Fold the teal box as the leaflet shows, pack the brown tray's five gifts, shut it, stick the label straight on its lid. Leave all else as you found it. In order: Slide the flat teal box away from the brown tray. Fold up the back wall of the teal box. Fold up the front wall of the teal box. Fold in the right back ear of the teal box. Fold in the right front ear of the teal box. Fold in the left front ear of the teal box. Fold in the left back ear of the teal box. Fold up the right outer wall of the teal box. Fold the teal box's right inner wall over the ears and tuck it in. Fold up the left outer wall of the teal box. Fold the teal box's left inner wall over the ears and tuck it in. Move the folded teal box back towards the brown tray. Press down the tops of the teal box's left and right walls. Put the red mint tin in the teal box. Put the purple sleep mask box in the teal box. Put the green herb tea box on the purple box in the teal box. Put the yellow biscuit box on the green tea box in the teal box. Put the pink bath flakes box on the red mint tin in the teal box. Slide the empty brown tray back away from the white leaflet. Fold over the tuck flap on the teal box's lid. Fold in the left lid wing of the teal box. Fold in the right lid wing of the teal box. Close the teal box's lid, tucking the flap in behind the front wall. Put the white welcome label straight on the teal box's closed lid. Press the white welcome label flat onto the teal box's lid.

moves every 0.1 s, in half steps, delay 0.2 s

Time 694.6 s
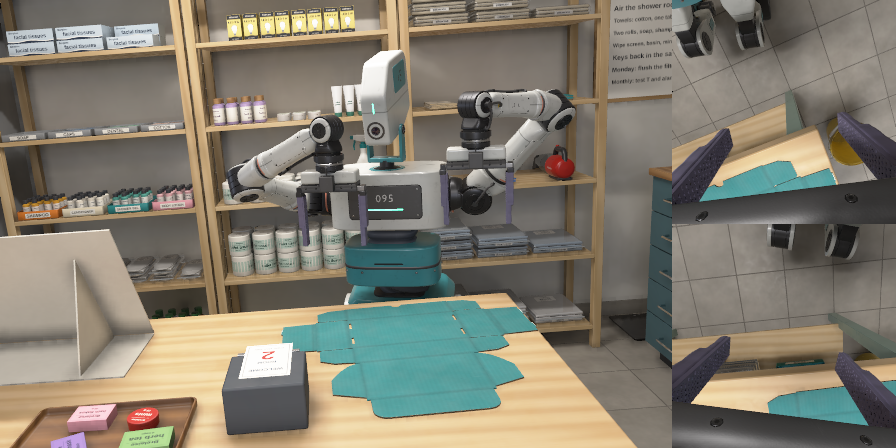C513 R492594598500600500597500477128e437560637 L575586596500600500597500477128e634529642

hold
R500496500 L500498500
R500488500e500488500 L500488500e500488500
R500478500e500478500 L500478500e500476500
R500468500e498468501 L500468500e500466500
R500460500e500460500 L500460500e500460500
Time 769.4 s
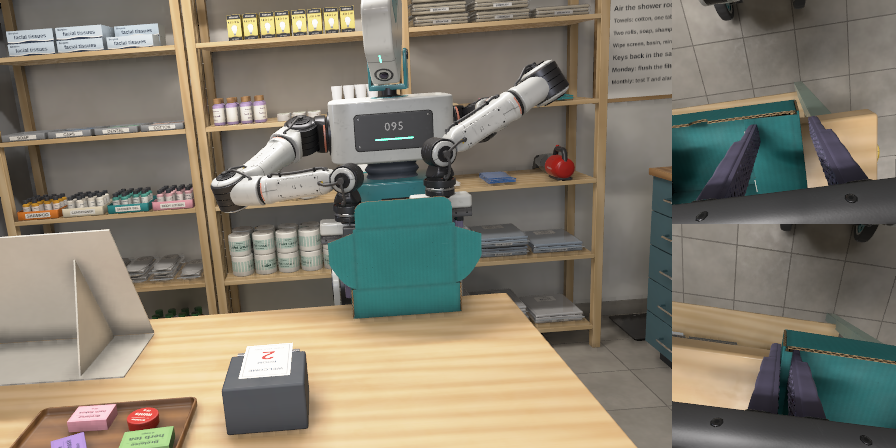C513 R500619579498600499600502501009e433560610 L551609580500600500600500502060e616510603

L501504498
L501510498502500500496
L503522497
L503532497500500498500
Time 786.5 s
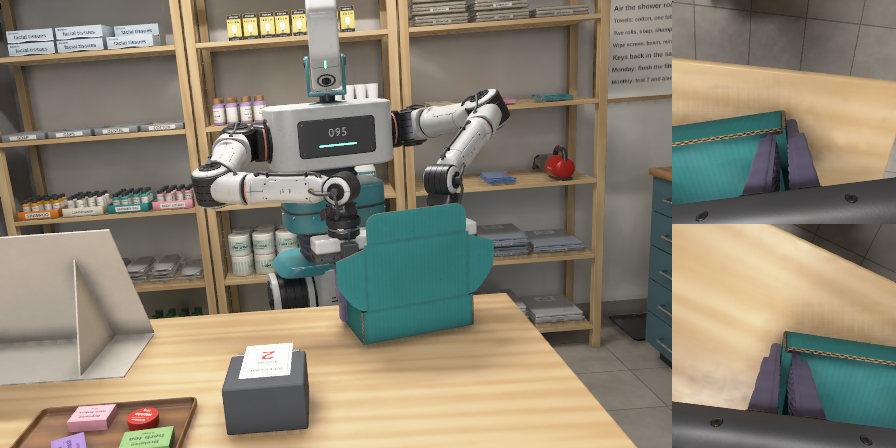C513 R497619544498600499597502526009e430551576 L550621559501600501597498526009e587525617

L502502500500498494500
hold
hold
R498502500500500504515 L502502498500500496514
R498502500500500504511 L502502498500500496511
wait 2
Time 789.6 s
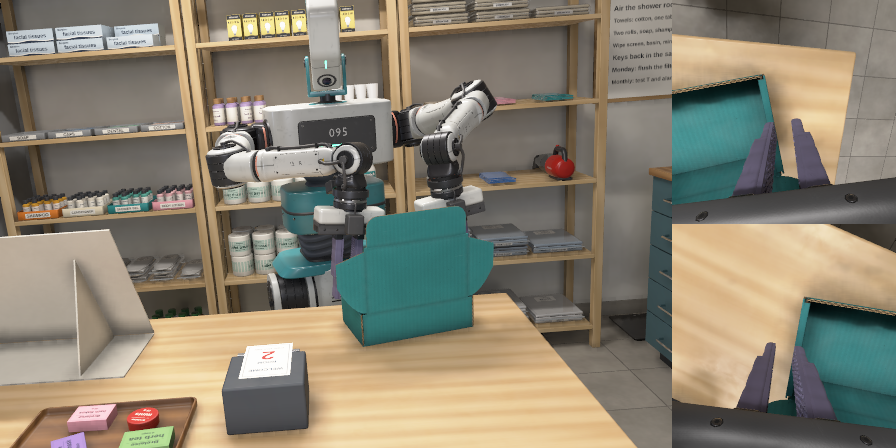C513 R493600532490599491596512526037e433539574 L556599550515599502597485518020e578516614

R407496468476500479507e359502533 L516468494496536494500
R405498466482502486500 L518470494496536494500
R403500464488506490500 L518468496496536494505
R403506462494510494500 L518468494496536494500
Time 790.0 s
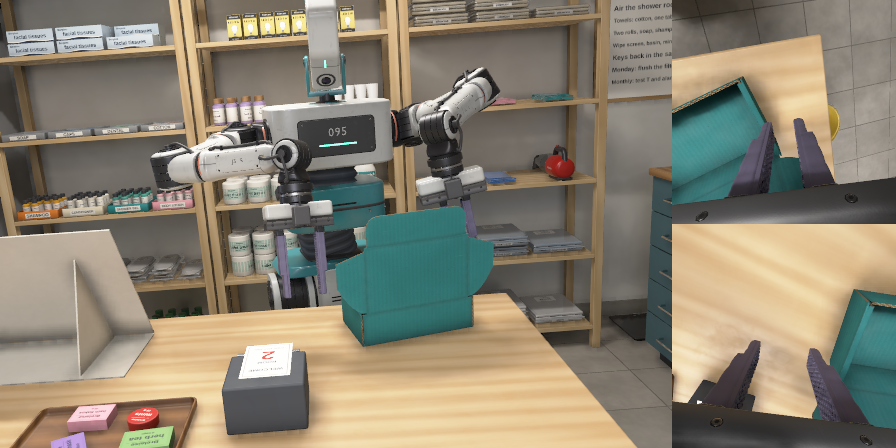C513 R472598526505596472597502524057e403540581 L560590549519598494598481492025e582511618

R401512460500512498500 L516470496498536494500e514478516
R401512458504512500500 L516468496498534494500
R401512458506512500505 L514468496496534494505
R403514460506514500500 L516468494496536494500
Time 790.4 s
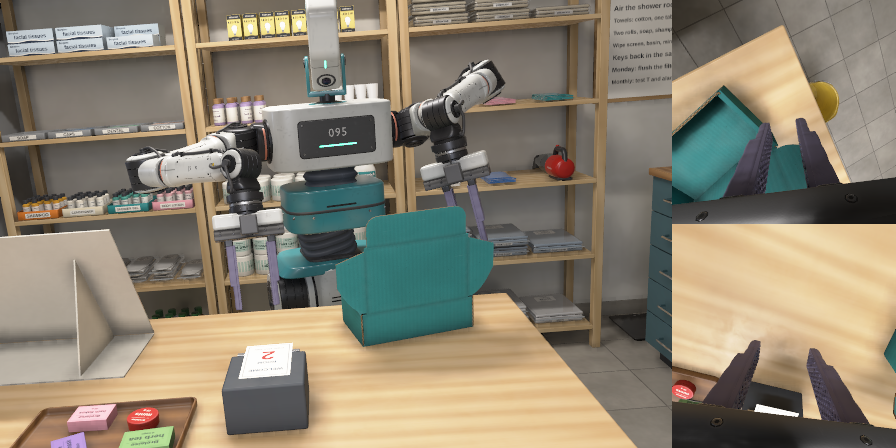C513 R450600517505595471599500516057e391542587 L563583548521597486591476466030e586506622

R403514458504514502500 L516470494496536492500
R403512458504514502500e494494504 L514470496496534494500
R409510462504512502497 L514468496496534494504
R445506477502508502500 L516468496496536494500
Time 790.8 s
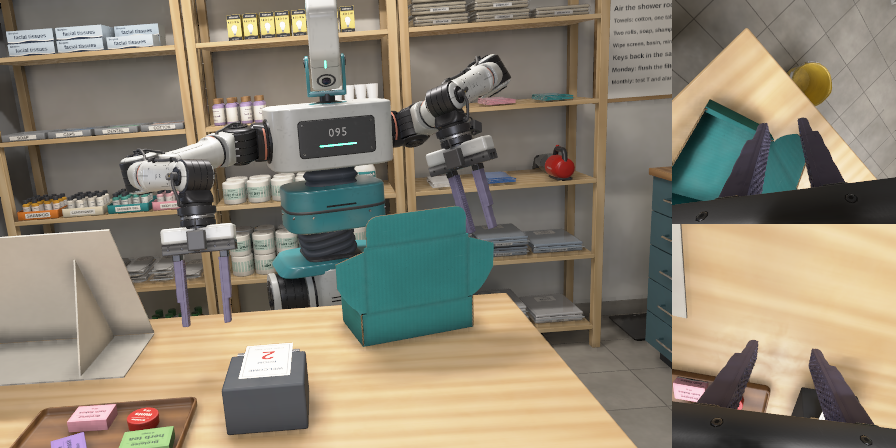C513 R428603507502597475600499506062e388542589 L567576547521595477577470443035e591504627

R484504494 L514468496498536494500
L514468496498534494500e517490522
L514470496496534494505e517490522
R500500500 L514470496496536494500e521494525
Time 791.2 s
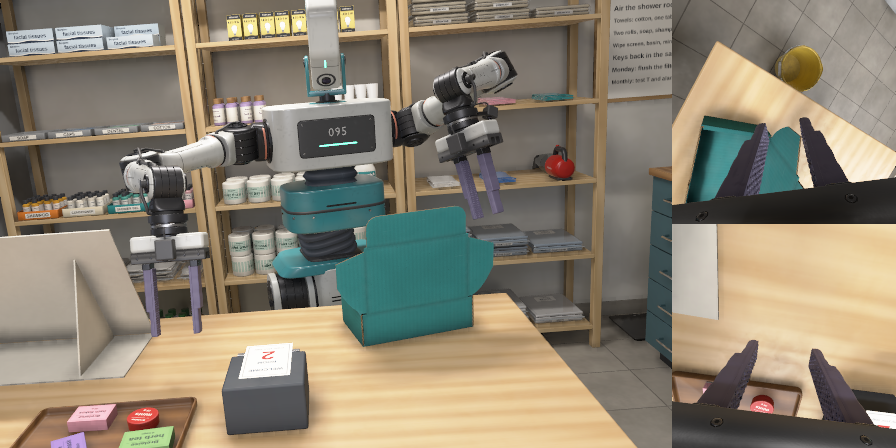C513 R421604505501597476600500503059e388542589 L570569546518594470557465425039e596502632

L514468496496536494500
L514468496496536494500
L512470496496532494500
L508482498498520496500
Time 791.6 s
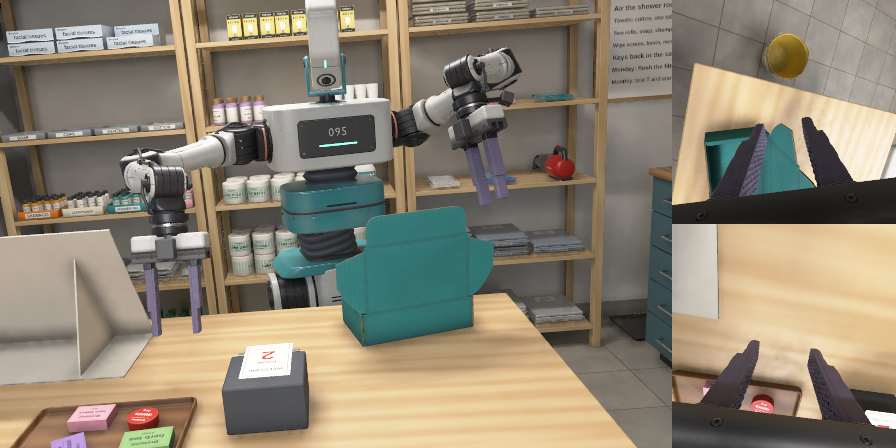C513 R420604504501597476600500503059e388542589 L573562545512592462532460414044e601501637

L502494498500506498505
hold
hold
hold
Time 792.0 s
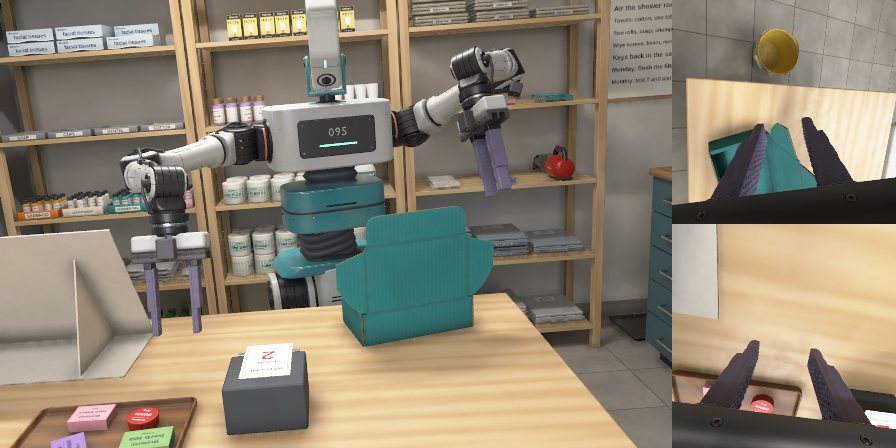C513 R420604504501597476600500503059e388542589 L574559545511591461524459412044e602501638

hold
L500502500500500500497
hold
L500500500
hold
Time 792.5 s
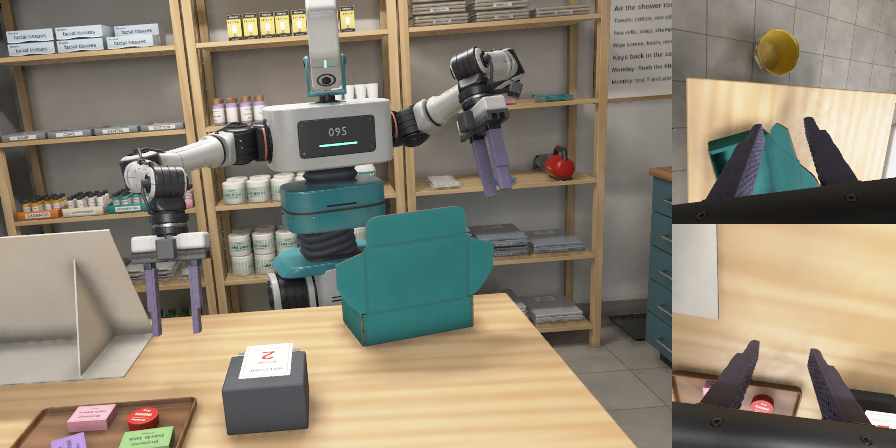C513 R421604505501597476600500503059e388542589 L574559545511591461524459412049e602501638

hold
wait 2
R500498498 L498498500
hold
hold
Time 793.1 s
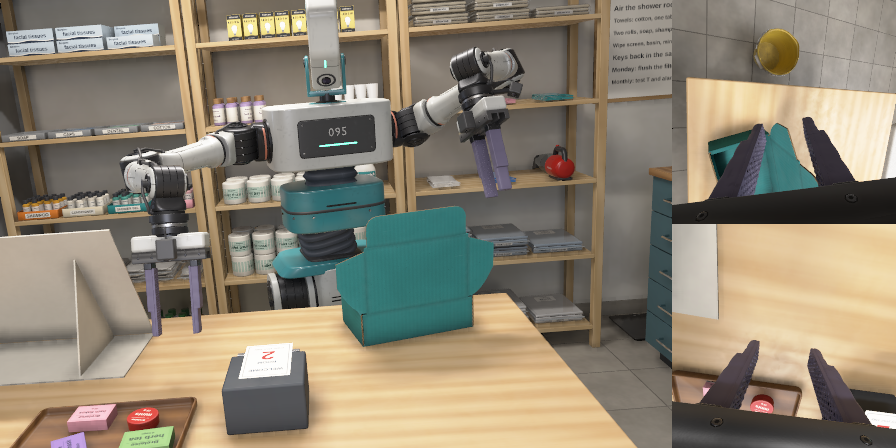C513 R421604504500597476600500503059e388542589 L574559545511591461524459412046e602501638

hold
B504500500
B516500500
B532500500
B545500499
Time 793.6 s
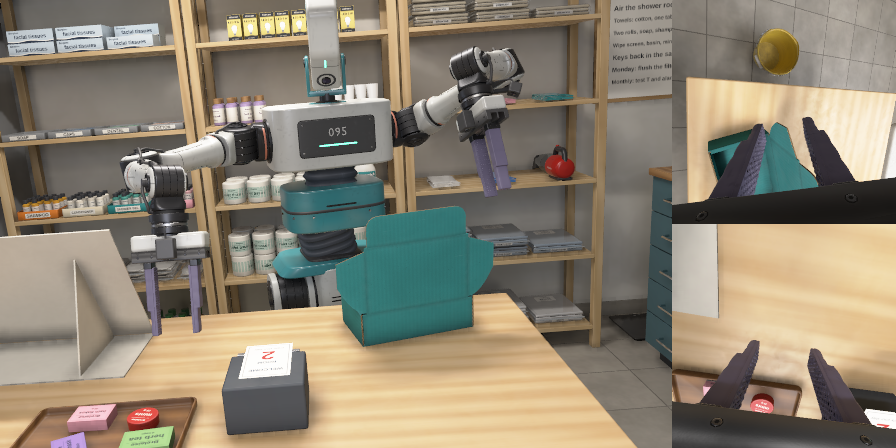C513 R421603504501597475600500503059e389542588 L574559545511591461524459412046e602501637

B551500499
B549500500
B541500500
B529500500
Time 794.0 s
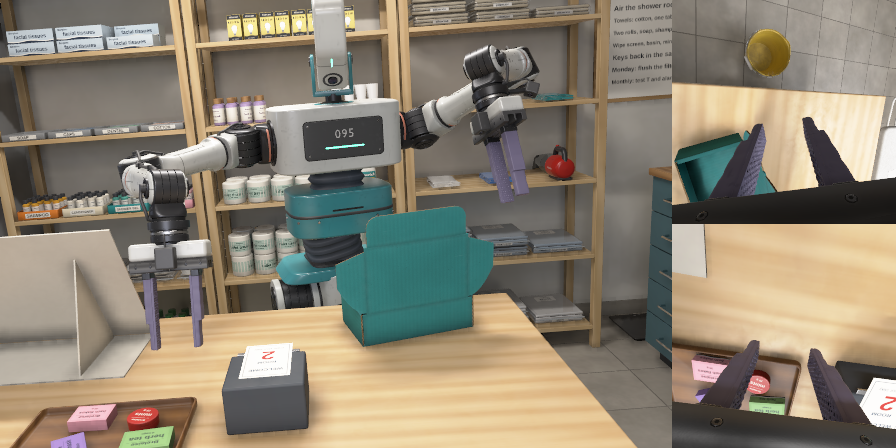C513 R426604484500597476600500502059e395542566 L579559524511591461524459412046e608501615

B513500500
hold
hold
hold
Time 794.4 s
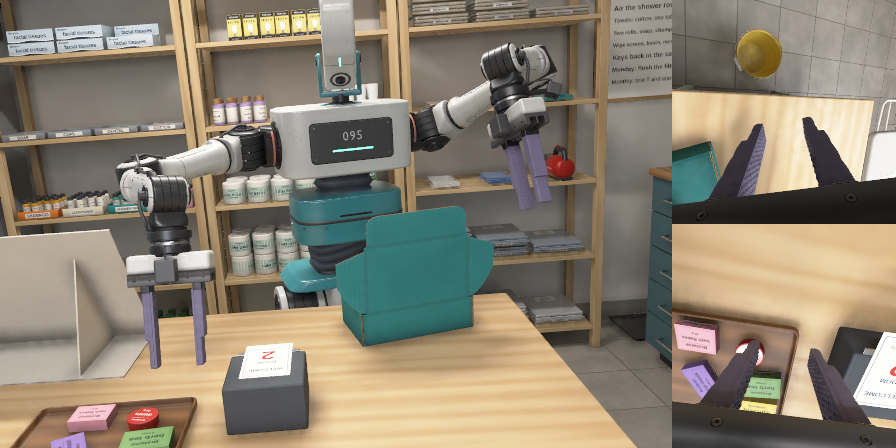C513 R429604473500597476600500502059e397542558 L582560513511592461524460412046e610501607

hold
hold
hold
R468520485
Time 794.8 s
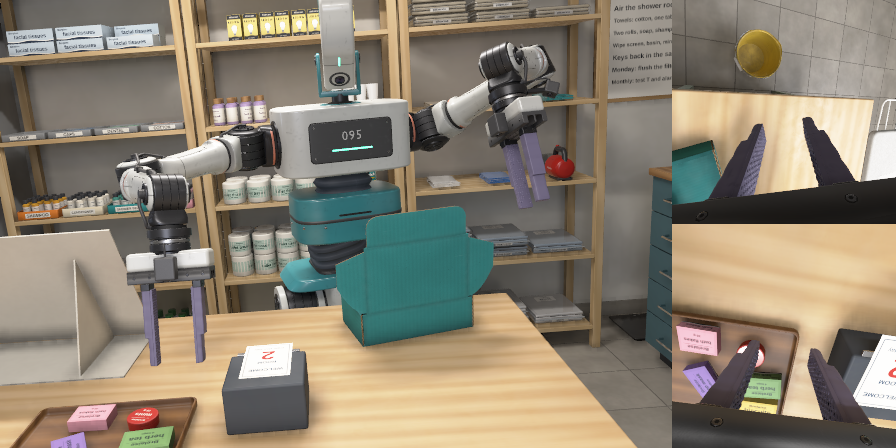C513 R429604474500597476600500502059e397542559 L582559514511591461524459412046e610501607

R439544471
R439552471
R452550477
R474546487
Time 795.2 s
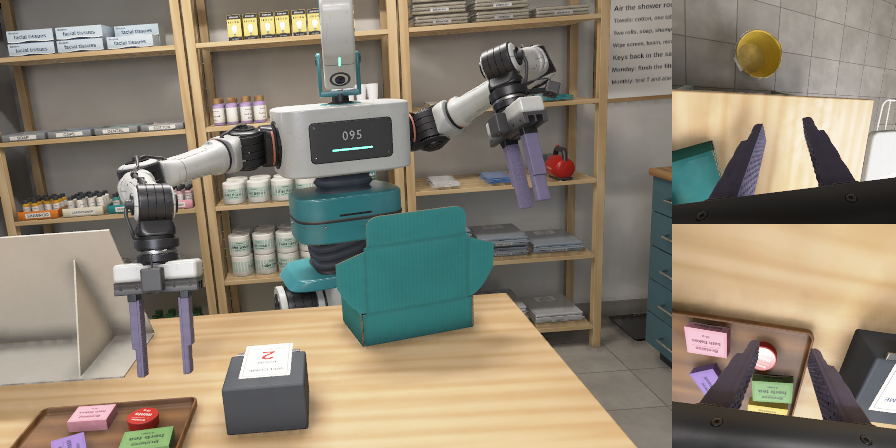C513 R420610470501597476600500502059e398544558 L582559514511591461524459412046e610501607

R492540496
R498524504
R500508512
R500500516500502500500
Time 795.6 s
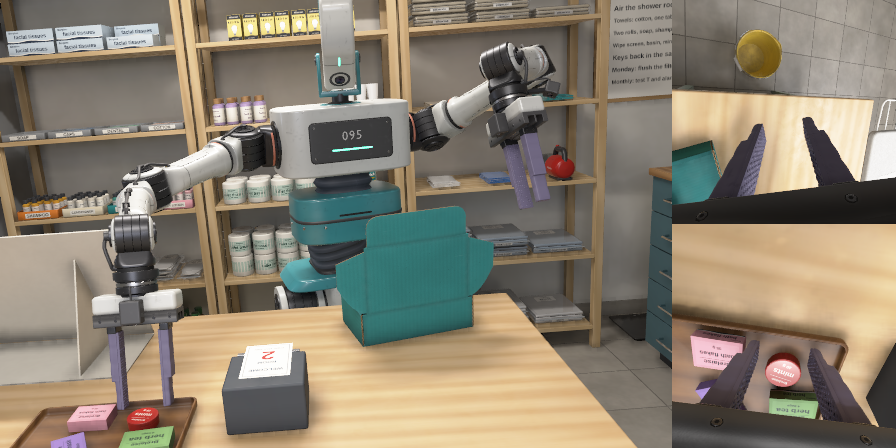C513 R415619468501597476600500503059e399548558 L582559514511591461524459412046e610501607

R500500518
R499500528
R499500540
R499500552
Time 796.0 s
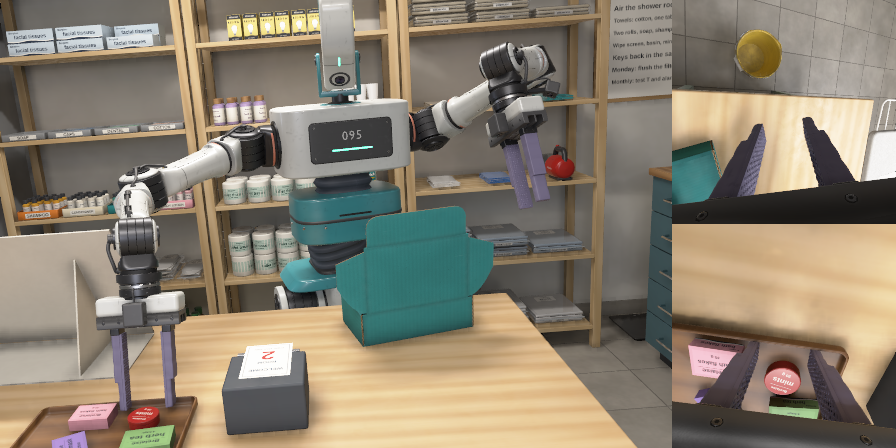C513 R415620471500597476600500502059e396548560 L582559514511591461524459412046e610501607

R499500558
R499500558e459488539
R499500552e465484535
R499502542
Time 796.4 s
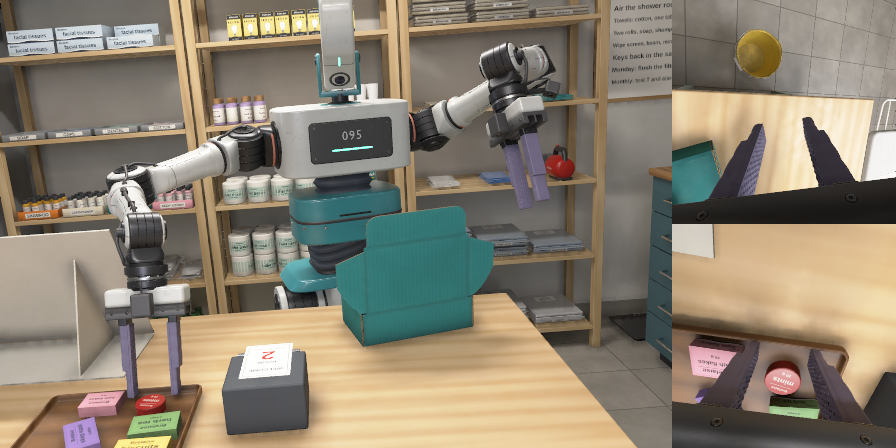C513 R415620483500597475600500502059e385546570 L582559514511591461524459412046e610501607

R501502530
R502502516
hold
hold
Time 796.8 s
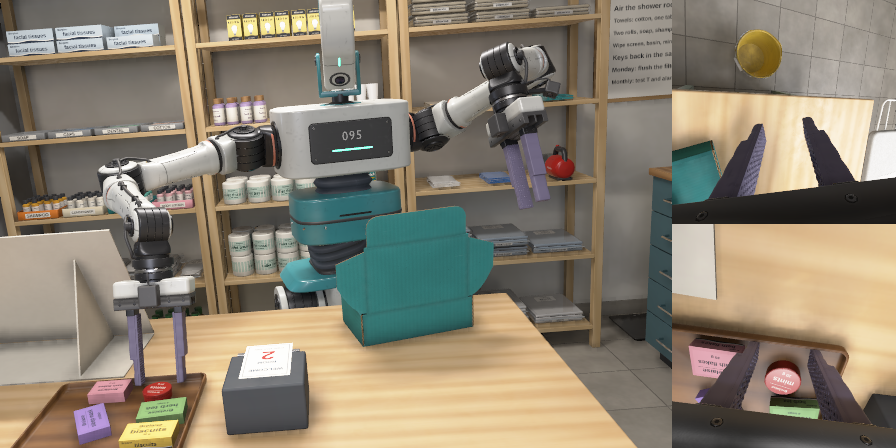C513 R415620491500597475600500502059e381545574 L582559514511591461524459412046e610501607

R502500480
R503500460
R505498452
R505500456
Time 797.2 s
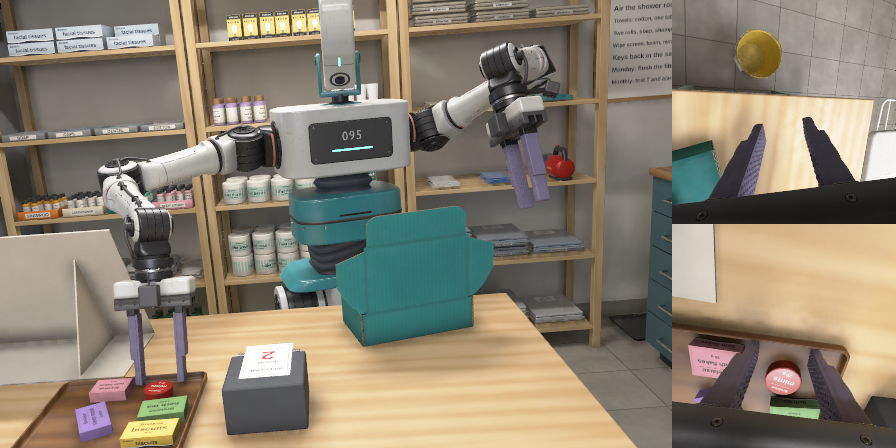C513 R415620490500597476600500502059e382545573 L582559514511591461524459412046e610501607

R503500472
hold
hold
R500500500498500500478
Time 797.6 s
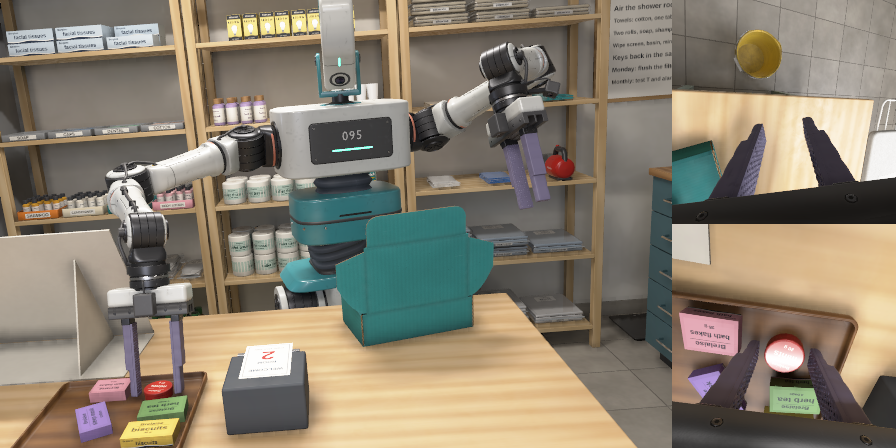C513 R416620481501597476600500502059e388547566 L582559514511591461524459412046e610501607

R500500500
hold
hold
hold
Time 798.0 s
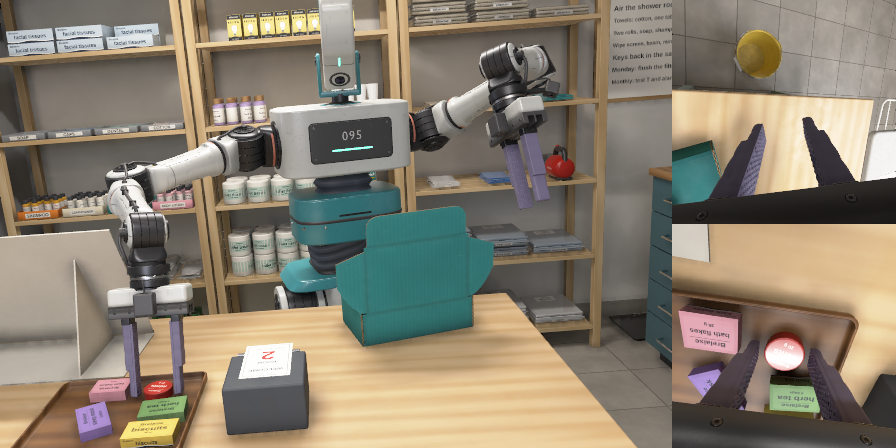C513 R416620481501597475600500502059e388546567 L582559514511591461524459412046e610501607

hold
R500496500
R500476500500500500492
R500452500
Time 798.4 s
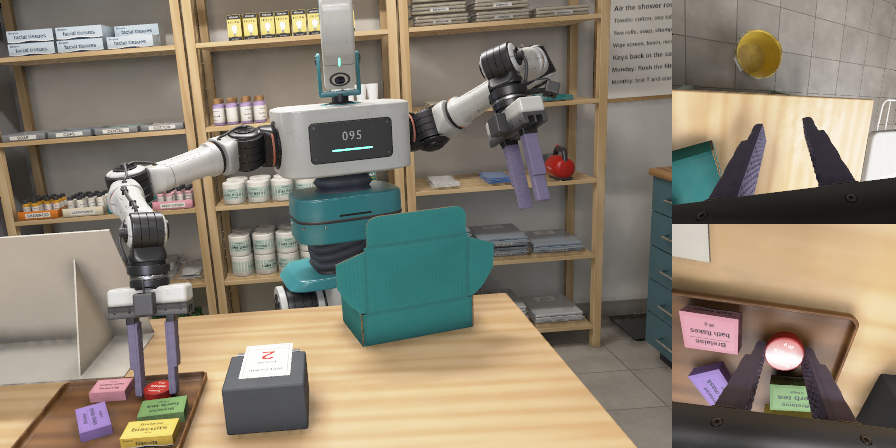C513 R416620481501597475600500502044e387546567 L582559514511591461524459412046e610501607

R500440500
R500444500
R500468500
R500490500
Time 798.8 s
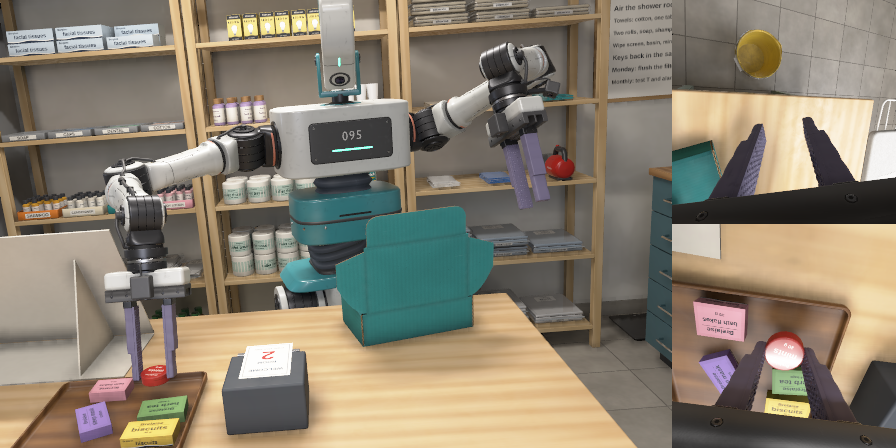C513 R416609481501597475600500502044e387543567 L582559514511591461524459412046e610501607

hold
hold
R502456508
R508416520500498500500
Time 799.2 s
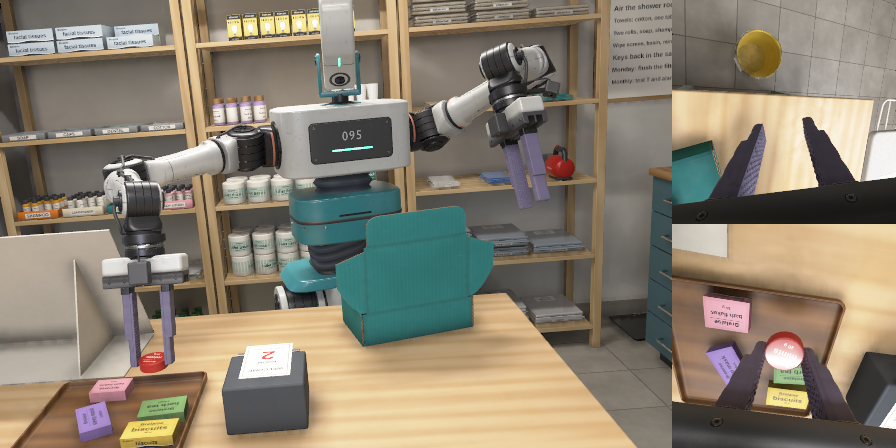C513 R416607481501597475600500502044e387543567 L582559514511591461524459412046e610501607

R531424539502496500500
R559456553502492500500e490484510
R575484562502490500500e490486510
R583500564502490500500e496494504
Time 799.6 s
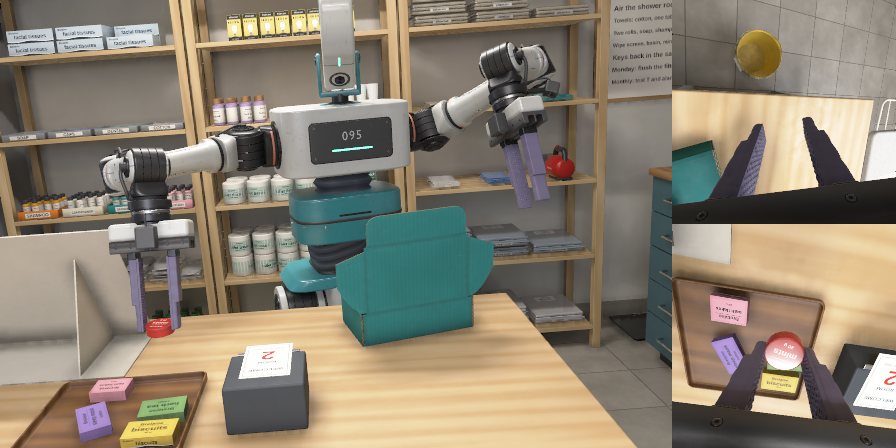C513 R423592489501597475600500505044e384539569 L582559514511591461524459412046e610501607

R585504566502490500500e502502498
R585504566502490500500
R587506564502490498500
R587506564502490498500
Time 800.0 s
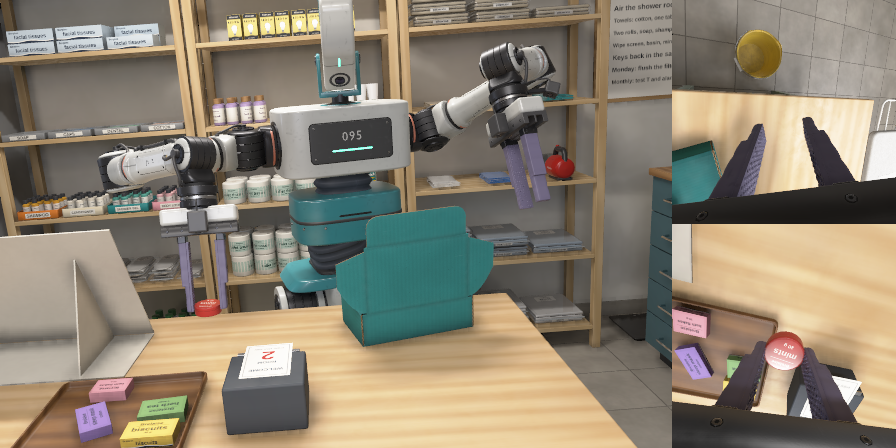C513 R441592503502597475599501512044e384538569 L582559514511591461524459412046e610501607

R585504566502490500500
R587504564502490500500
R589506558502490498500
R591508554500492498500e549500461
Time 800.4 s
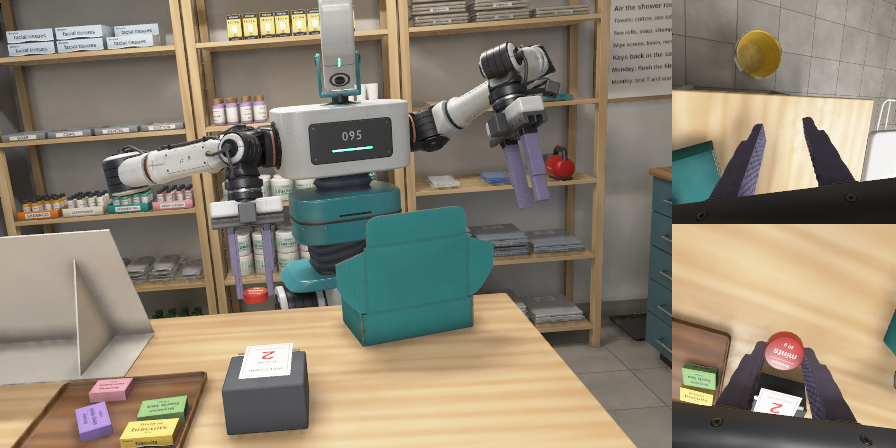C513 R460593518504597476598501520044e390539564 L582559514511591461524459412046e610501607

R593508548500494500500
R597508540
R599512536502498498500
R599512530
